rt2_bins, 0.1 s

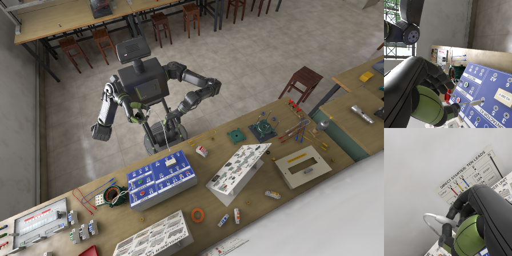R 519 -65 1404, 55 80 -23, 83 -56 0, 0, tips 18 36 106, 19 56 107, 7 45 63, -10 43 56, -22 41 51. L 470 21 1148, 47 -35 -81, 58 81 -1, 25, tips 15 -27 124, 21 -67 125, 4 -67 125, -13 -67 122, -28 -70 109. Base. Camera 995 -72 2018, -47 19 -86, 44 89 -4

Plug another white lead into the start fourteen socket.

0 128 128 128 128 128 128 255 128 128 128 128 128 128 128 128 128 128 128 128 128 128 128 128 128 128 128 128 128 188 128 128 128 128 128 128 128 128 128 128 128 128 128 128 128 126 113 127
